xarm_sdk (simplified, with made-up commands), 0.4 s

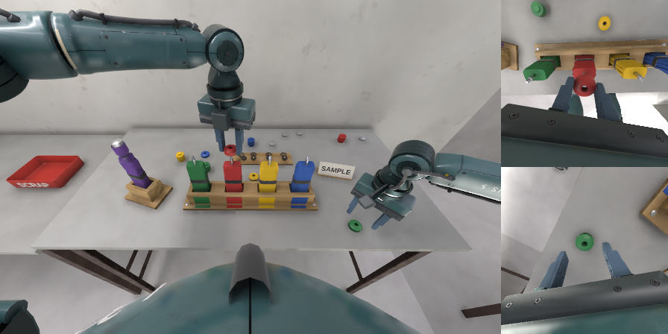R 362 -307 58, -1 0 -100, 71 70 0, 56. L 462 49 219, 0 1 -100, -27 -96 0, 34. Base. Head 0 45. Camera 111 0 501, 71 0 -71, 0 -100 0
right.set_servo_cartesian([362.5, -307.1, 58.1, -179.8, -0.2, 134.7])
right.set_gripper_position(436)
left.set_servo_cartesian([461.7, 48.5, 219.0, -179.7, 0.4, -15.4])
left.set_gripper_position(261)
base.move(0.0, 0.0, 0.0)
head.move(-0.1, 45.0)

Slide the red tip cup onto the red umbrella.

left.set_servo_cartesian([461.8, 49.1, 204.9, -179.8, 0.3, -15.4])
left.set_gripper_position(10)
base.move(0.0, 0.1, 0.0)
